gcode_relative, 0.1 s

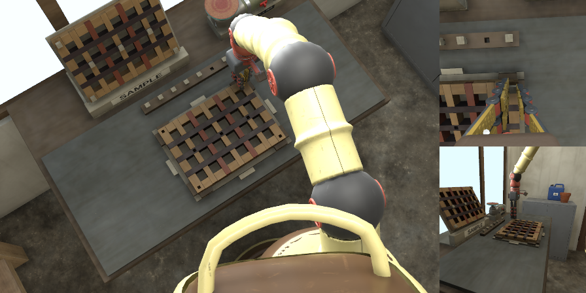R 668 93 75, -2 0 -100, 41 -91 -1, 13. Camera 73 235 1479, 28 -3 -96, -15 -99 -1

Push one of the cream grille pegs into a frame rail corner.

G91 G1 X0.3 Y0.1 Z-1.6 A0.0 B0.0 C0.0 S0.5
